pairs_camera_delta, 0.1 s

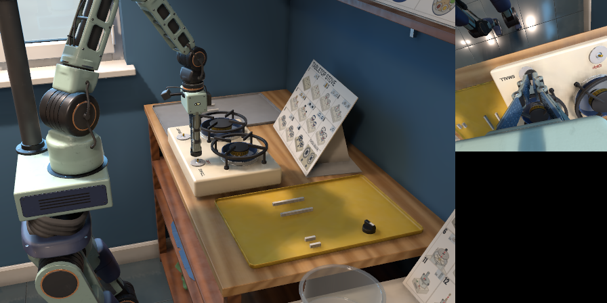R -99 -23 1650, 1 89 45, -29 -43 86, 9. Base. Camera 1667, -1 -90 -44

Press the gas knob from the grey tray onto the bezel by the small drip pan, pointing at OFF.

position x=+4 y=+8 z=-9 rotation rx=-0.3 ry=+0.0 rz=-0.1 grip=-9 | base forward=+0 left=+0 turn_left=+0.0
